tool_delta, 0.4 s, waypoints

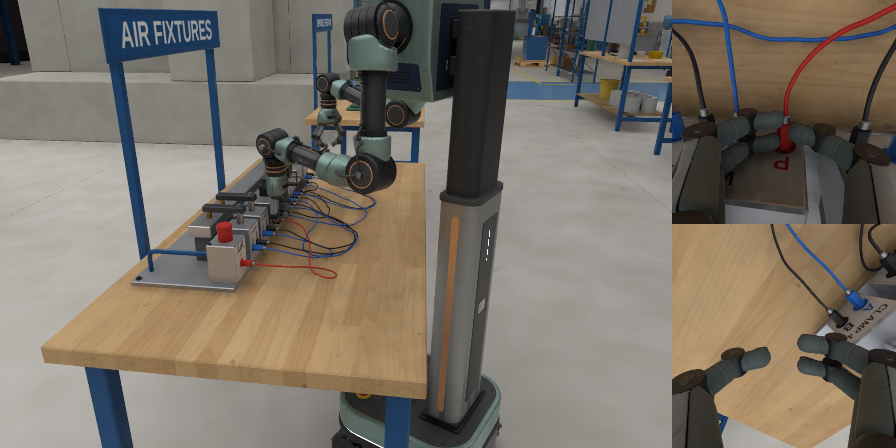R -30 453 1941, 0 100 0, -84 0 -54, 23, tips 0 -21 129, 12 19 131, -12 19 131. L -166 548 1423, 3 99 10, -17 10 -98, 4, tips 0 12 130, 12 -8 131, -12 -10 131. Base. Camera 584, 0 37 93, 100 1 0

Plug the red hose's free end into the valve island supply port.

R499501501500500500501t500500500i500500500m500501500 L478500498500499500496t500475479i500520484m500523484 B500501500
